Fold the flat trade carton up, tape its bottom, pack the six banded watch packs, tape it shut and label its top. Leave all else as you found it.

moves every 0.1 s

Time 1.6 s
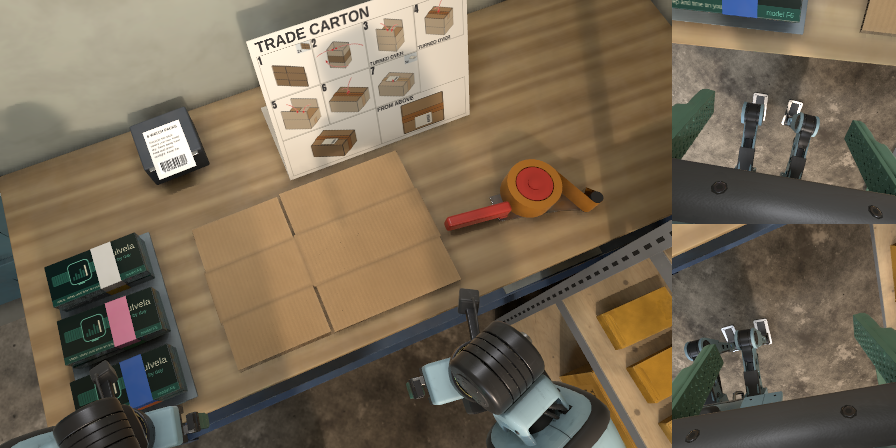C570 R539691258499600500597501526110e581670202 L434704240500600499596500526110e381684198

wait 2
R500501500 L500501500
hold
Re502496499 Le498497499
hold
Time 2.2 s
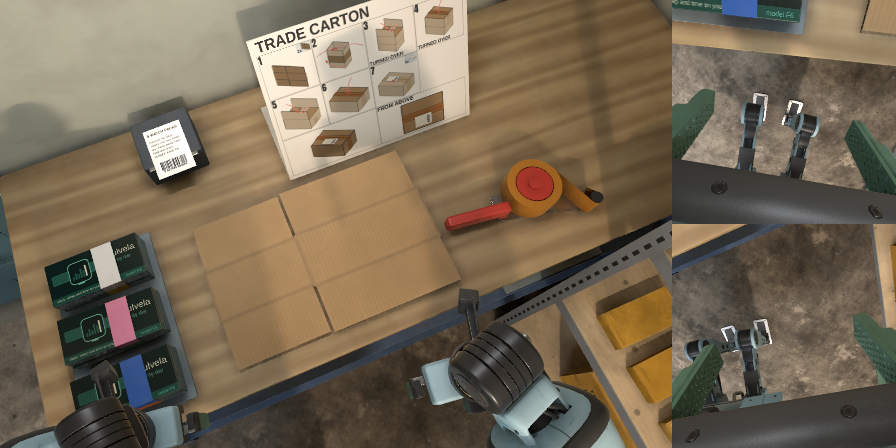C570 R539691258499600500597501526110e581669202 L434704240500600499596500526110e381684198

Re503494499 Le498495499
Re504493500 Le497495500
Re504492499 L500500501e497494499
R500501500e504492499 Le497495499
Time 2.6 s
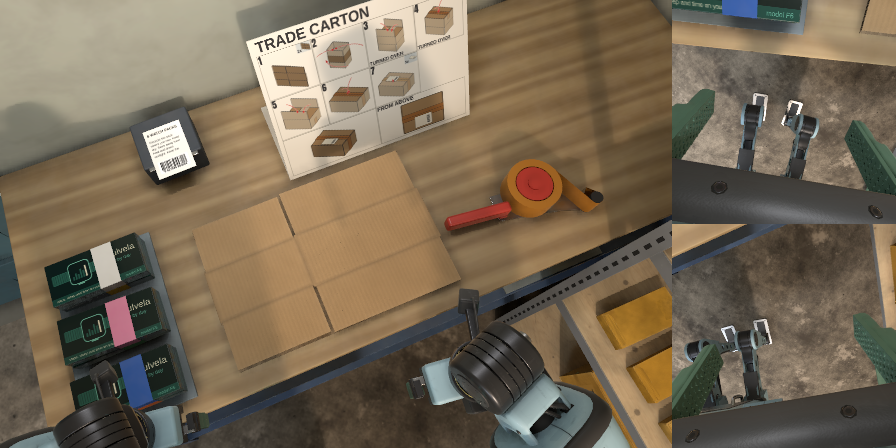C570 R539691258499600500597501526110e583666201 L434704240500600499596500526110e380681197

Re504491499 Le497493499
Re504490499 Le497492498
Re505489499 Le497492498
Re505488499 Le496491498
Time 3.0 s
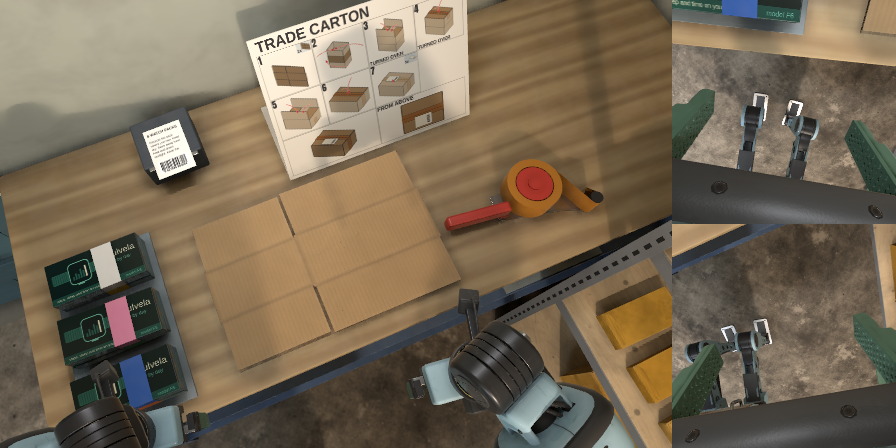C570 R539691258499600500597501526110e585662201 L434704240500600499596500526110e378678197

Re505487498 Le496491498
Re504488499 Le497491498
R500501500e505487499 Le497490498
Re505486499 Le497489498
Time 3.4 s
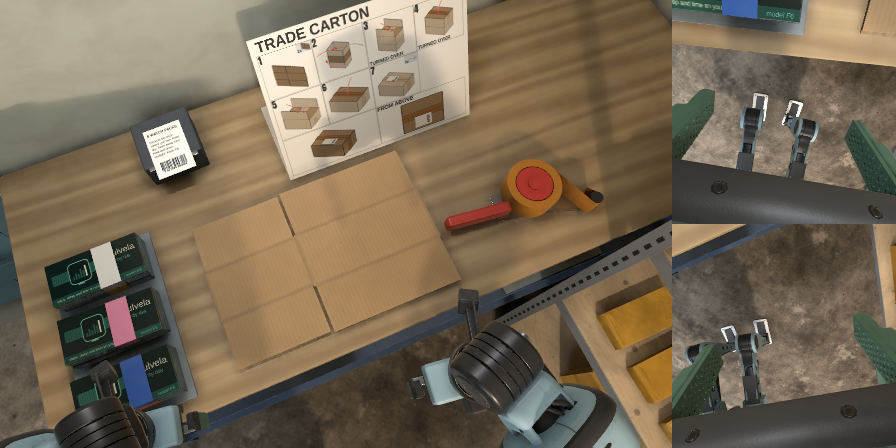C570 R539691258499600500597501526110e587656200 L434704240500600499596501526110e377674196

Re505485499 Le497489498
Re504485500 Le497489498
Re504485500 Le497488498
Re504485500 Le497489498
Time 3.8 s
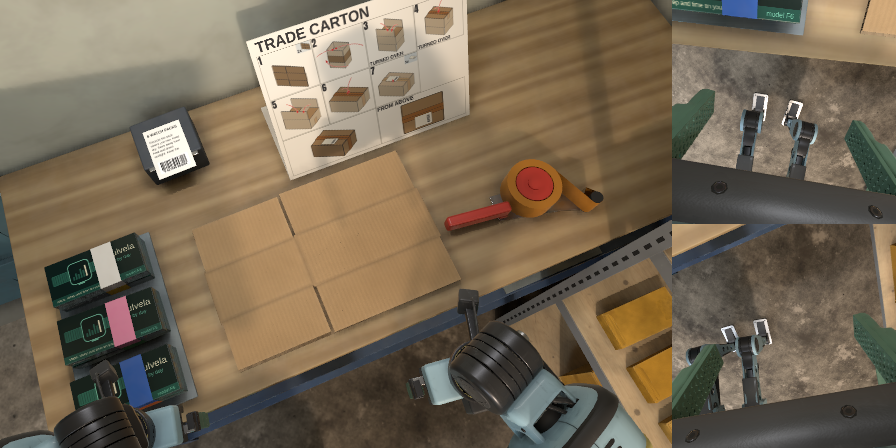C570 R539691258499600500597501525110e589650200 L434704240500600499596500526110e376669195

Re504485500 Le498489499
Re503485500 Le498489499
Re503486500 Le498489499
Re503486501 Le498489499
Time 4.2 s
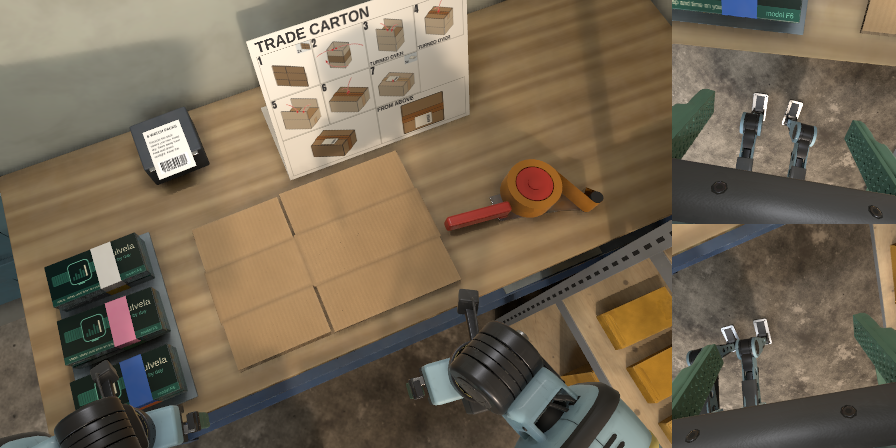C570 R539691258499600500597501525110e590643200 L434704240500600499596500526110e375664194

Re503485501 Le498489499
Re503485501 Le498488499
Re502485501 Le499488499
Re502485501 L500500501e499489499
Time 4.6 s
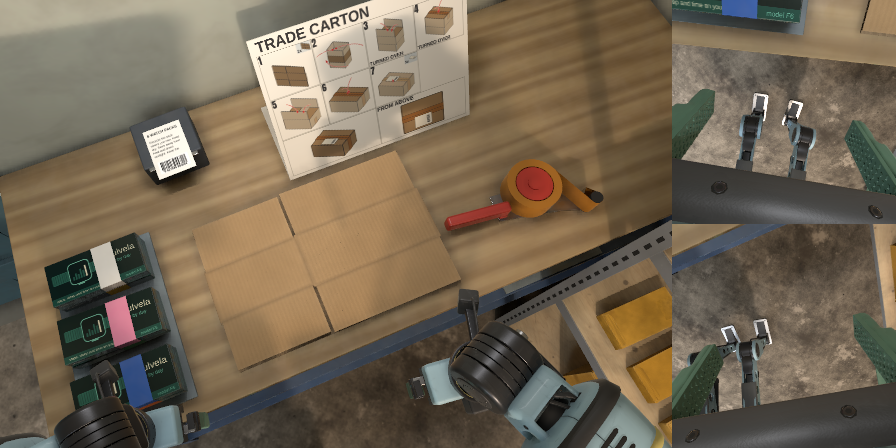C570 R539691258499600500597501525110e591636201 L434704240500600499596501526110e374659194

R500500500e502485501 Le499489499
Re501485501 Le499489499
Re501486502 Le499489499
R500500500e501485502 Le499489499
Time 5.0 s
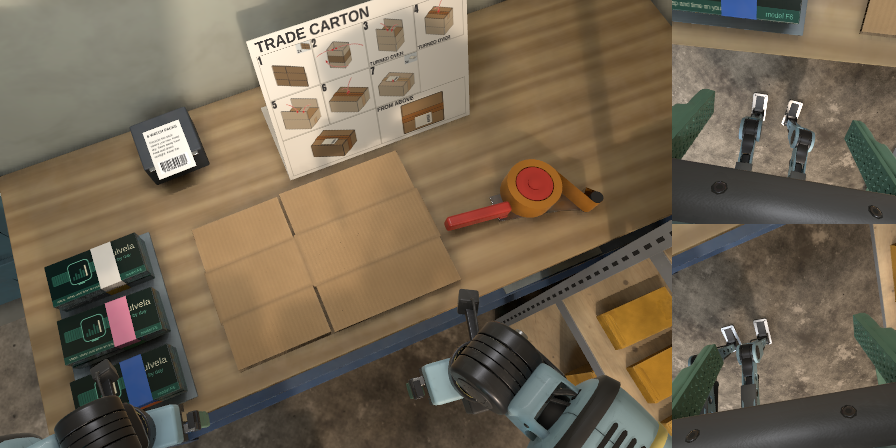C570 R539691258499600500597501525110e592630201 L434704240500600499596501526110e374654193

Re500484502 Le500488499
R500500499500499500500e500484502 Le500488499
Re499484503 Le501488499
R500500500e499483503 Le501488498
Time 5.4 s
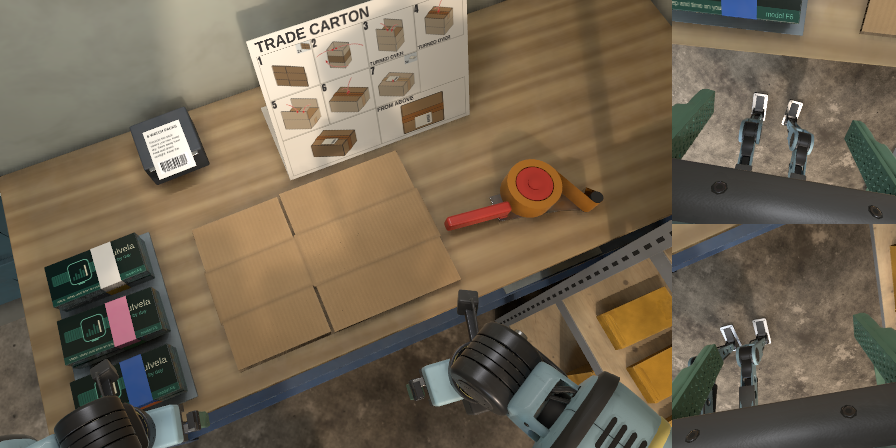C570 R539691258499600500597501526110e591623202 L434704240500600499596501526110e374649193

Re498482503 Le502487498
Re497482503 Le502486497
Re497483503 Le503487497
Re497483503 L500500500e504487497
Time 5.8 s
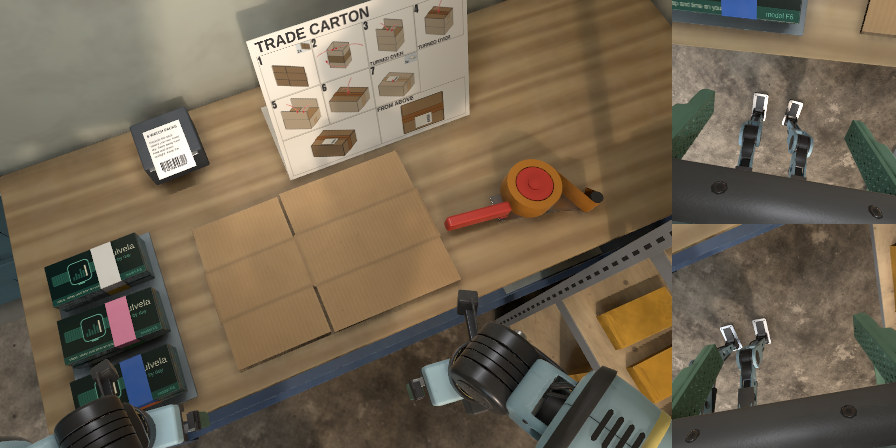C570 R539692258499600500597501526110e590615204 L434704240499600499597501526110e375643192

Re496482503 L501499500500500499500e505486496
Re494481503 Le506486495
Re494483503 L500500500e507487495
Re495486502 Le507489496
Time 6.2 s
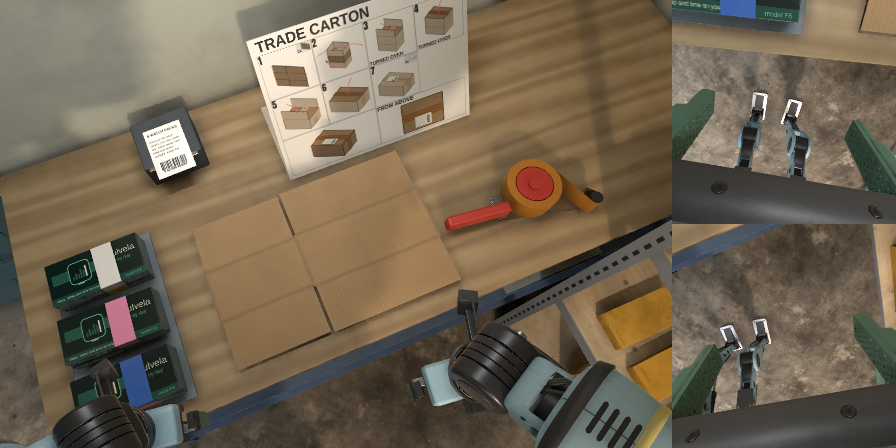C570 R539691258499600500597501526110e588607205 L434704240500600499597500526110e377637190

Re495488501 Le506491496
R501499499e496490500 L500499500e506492496
Re496491499 Le506491496
Re496492500 Le506492496
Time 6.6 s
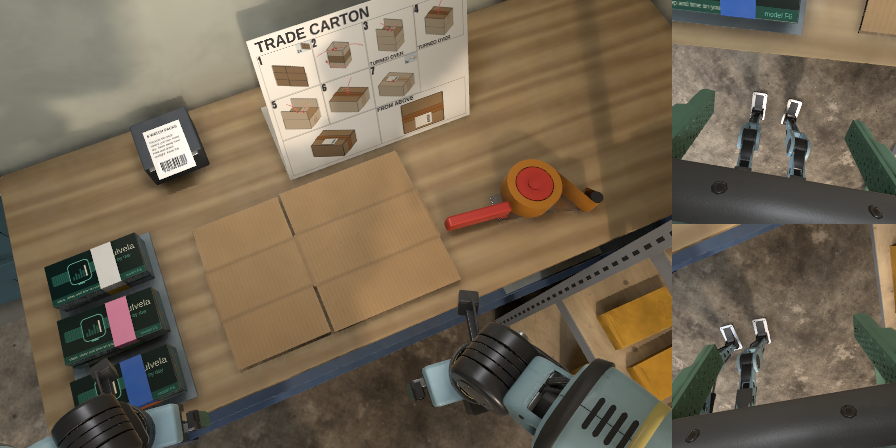C570 R539691258499600500597501526110e586603206 L434704240500600499597500526110e380633188

Re496494500 L500500500e505495496
Le505494496
R500499500 L500499500
Re498496499 Le503496497
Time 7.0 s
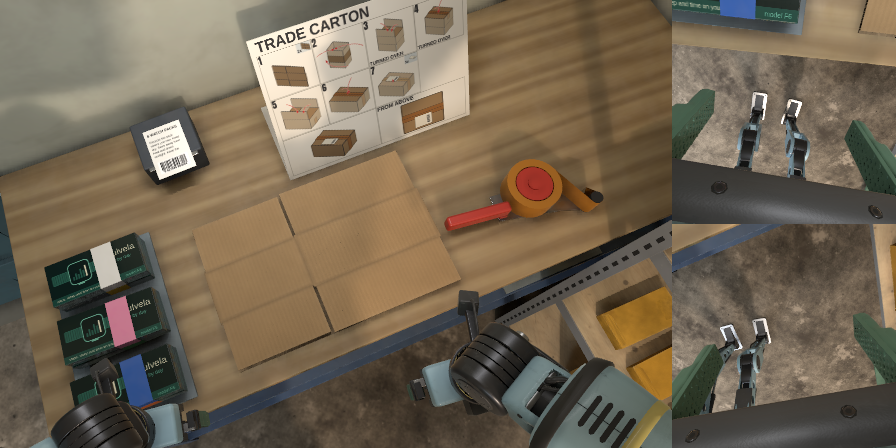C570 R539691258499600500597501526110e584600206 L434704240500600499597500526110e382631186

R500498500 L500499500
hold
R500501499
R500499500
